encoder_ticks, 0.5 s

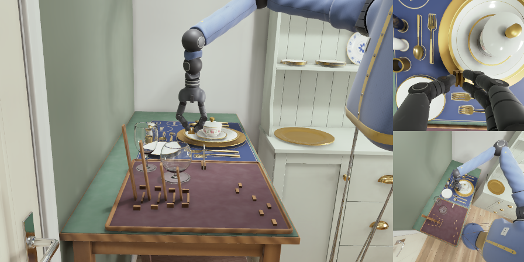R joints 107 45 -128 107 -67 0 -42, 725 -364 87, 1 -10 -99, -98 -18 1, 12, tips 0 -16 177, 15 18 178, -15 19 178. Torso joints 892. Base. Camera 475 1110 510, 15 -95 -28, -99 -16 3
3263,2564,592,3262,1286,2050,1571,12,0,-16,177,15,18,178,-15,19,178,892,0,0,2048

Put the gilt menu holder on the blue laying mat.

3227,2590,615,3088,1280,2082,1392,0,0,-9,174,15,13,176,-15,12,176,893,0,0,2048
